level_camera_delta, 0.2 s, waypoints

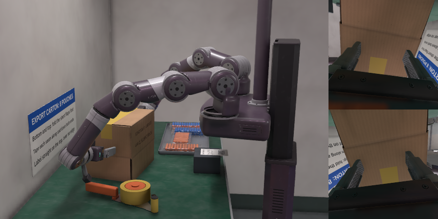R -135 512 1856, -29 19 -94, 95 0 -30, 94. L -242 514 1500, 29 19 94, -95 0 30, 94. Base. Camera 658, 0 23 97, 100 0 0

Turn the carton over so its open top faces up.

R500503484 L508503515500501500500 B500500500
